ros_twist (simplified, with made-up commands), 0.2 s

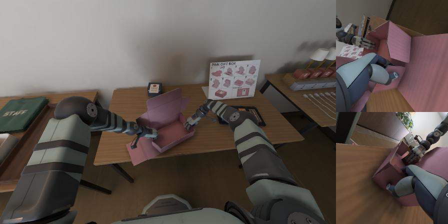R 547 -211 837, -4 9 -100, -32 94 9, 4, tips 14 38 99, 18 53 103, 3 55 104, -10 59 101. L 506 48 835, 24 5 -97, -3 100 4, 0, tips 12 -33 103, 18 -43 104, 4 -41 104, -10 -45 100. Base. Camera 131 -10 1518, 64 -7 -76, -11 -99 0

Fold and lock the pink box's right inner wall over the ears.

right_twist: {linear: {x: -0.004, y: 0.011, z: 0.000}, angular: {x: 0.01, y: 0.00, z: 0.09}}
right_gripper: {position: 0.000}
right_thumb: {thumb_x: 0.005, thumb_y: 0.009, thumb_z: -0.008}
right_index: {index_x: -0.004, index_y: -0.006, index_z: 0.000}
right_middle: {middle_x: 0.000, middle_y: 0.000, middle_z: 0.000}
right_ring: {ring_x: 0.000, ring_y: -0.007, ring_z: -0.001}
left_twist: {linear: {x: 0.000, y: 0.000, z: 0.000}, angular: {x: 0.00, y: 0.00, z: 0.00}}
left_gripper: {position: 0.000}
left_thumb: {thumb_x: 0.000, thumb_y: 0.000, thumb_z: 0.000}
left_index: {index_x: 0.000, index_y: 0.000, index_z: 0.000}
left_middle: {middle_x: 0.000, middle_y: 0.000, middle_z: 0.000}
left_ring: {ring_x: 0.000, ring_y: 0.000, ring_z: 0.000}
cmd_vel: {linear: {x: 0.000, y: 0.000}, angular: {z: 0.00}}
